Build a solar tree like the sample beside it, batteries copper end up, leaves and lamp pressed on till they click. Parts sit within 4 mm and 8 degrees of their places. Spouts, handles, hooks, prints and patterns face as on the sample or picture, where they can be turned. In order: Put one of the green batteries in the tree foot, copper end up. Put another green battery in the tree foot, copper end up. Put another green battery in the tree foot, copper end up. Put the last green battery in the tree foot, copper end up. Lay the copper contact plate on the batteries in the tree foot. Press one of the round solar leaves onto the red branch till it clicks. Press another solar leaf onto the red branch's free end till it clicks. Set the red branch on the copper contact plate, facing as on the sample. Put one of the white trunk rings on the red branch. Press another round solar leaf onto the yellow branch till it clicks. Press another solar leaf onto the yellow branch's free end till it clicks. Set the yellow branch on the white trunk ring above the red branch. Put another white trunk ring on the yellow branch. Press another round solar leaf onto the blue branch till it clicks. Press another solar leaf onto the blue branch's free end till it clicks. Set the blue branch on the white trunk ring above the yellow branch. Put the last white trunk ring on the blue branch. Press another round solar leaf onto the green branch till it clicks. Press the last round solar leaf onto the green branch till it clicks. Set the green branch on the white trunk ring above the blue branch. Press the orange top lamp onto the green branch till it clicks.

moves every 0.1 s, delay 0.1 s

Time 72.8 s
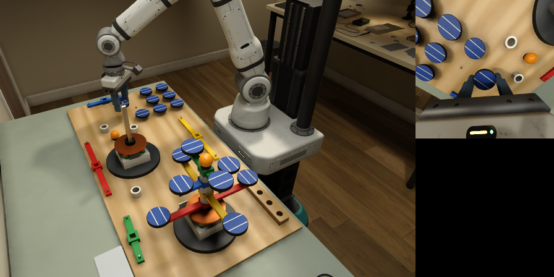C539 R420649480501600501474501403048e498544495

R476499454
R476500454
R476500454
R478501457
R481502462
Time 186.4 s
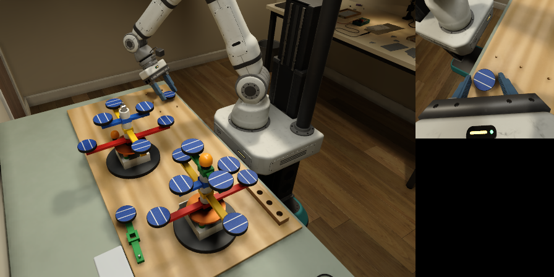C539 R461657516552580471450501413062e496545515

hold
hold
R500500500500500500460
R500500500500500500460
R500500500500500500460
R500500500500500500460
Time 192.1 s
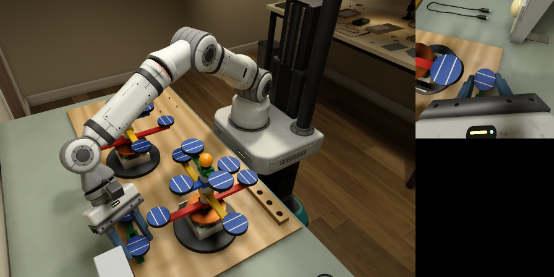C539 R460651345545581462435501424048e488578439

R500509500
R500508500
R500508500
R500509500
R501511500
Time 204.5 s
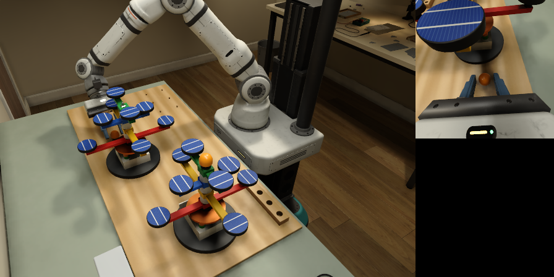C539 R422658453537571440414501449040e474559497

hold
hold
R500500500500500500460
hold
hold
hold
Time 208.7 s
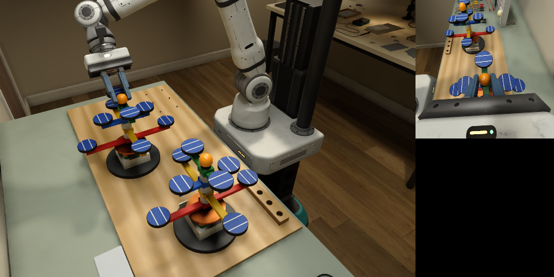C539 R441608427536570439414500450026e505542493

hold
R500506500
R500503500
hold
hold
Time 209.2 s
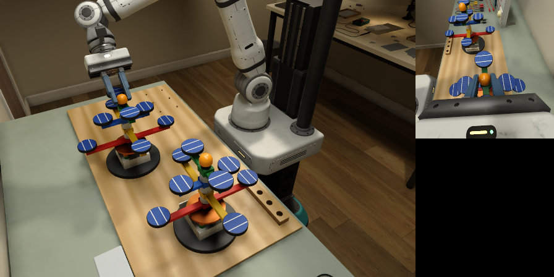C539 R441608427536570439414500450026e505542493

R500500500500500500500
hold
hold
hold
R500500500500500500514
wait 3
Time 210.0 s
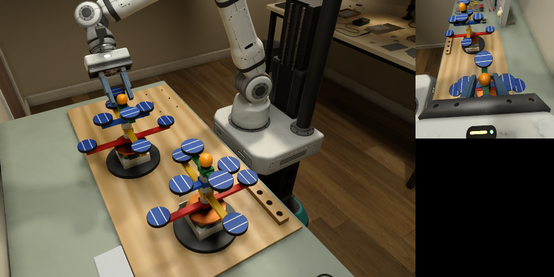C539 R441608427536570439414500450040e505542493

R500499500
R500493500501500500500
R501485500
R506476504
R513468509
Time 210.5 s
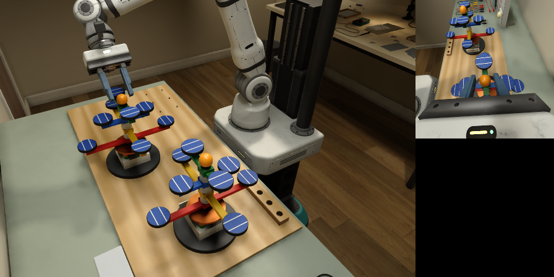C539 R442603427536571439414501450040e507541493

R522466516
R529468521
R531474522
R528479520
R521487515
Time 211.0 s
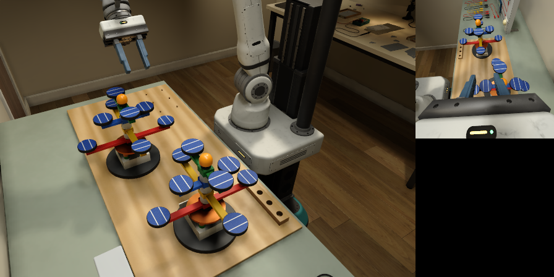C539 R455588437535571439413501450040e523537500

R515494511
R509499506
hold
R500500500
hold
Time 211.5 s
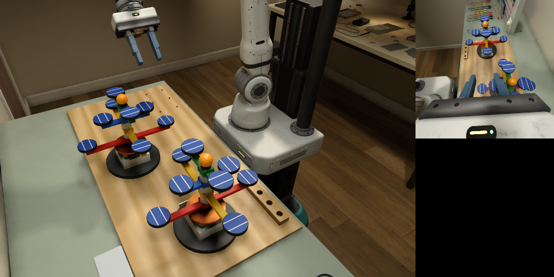C539 R459586440536571439413501450040e528536501

hold
hold
hold
hold
hold
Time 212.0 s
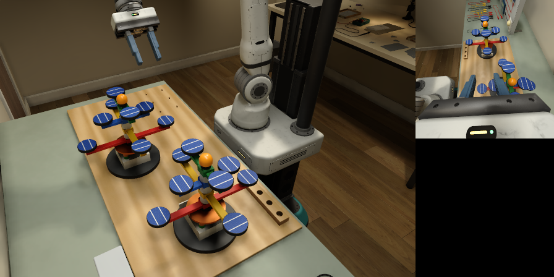C539 R459586440536571439414501450040e528536501

hold
hold
hold
hold
hold
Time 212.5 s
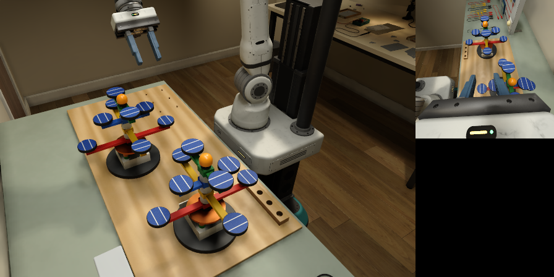C539 R459586440536571439414501450040e528536501

done
